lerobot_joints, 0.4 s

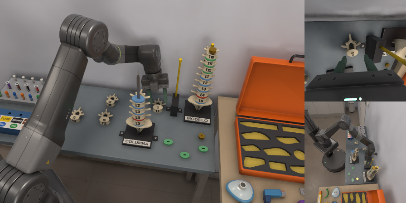R joints -22 61 62 -16 63 -13, 680 128 68, 2 -27 -96, 69 -70 21, 54. Torso joints 413. Base. Camera 110 -445 903, 47 50 -72, 75 -66 3
{"j1.pos": -22.5, "j2.pos": 61.0, "j3.pos": 61.6, "j4.pos": -16.5, "j5.pos": 63.2, "j6.pos": -12.8, "grip.pos": 49, "t1.pos": 412.6, "forward.pos": 0.0, "left.pos": 0.0, "turn_left.pos": 0.0}

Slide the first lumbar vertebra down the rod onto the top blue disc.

{"j1.pos": -22.4, "j2.pos": 62.5, "j3.pos": 61.8, "j4.pos": -16.7, "j5.pos": 61.6, "j6.pos": -12.3, "grip.pos": 49, "t1.pos": 412.5, "forward.pos": 0.1, "left.pos": -0.1, "turn_left.pos": 0.0}
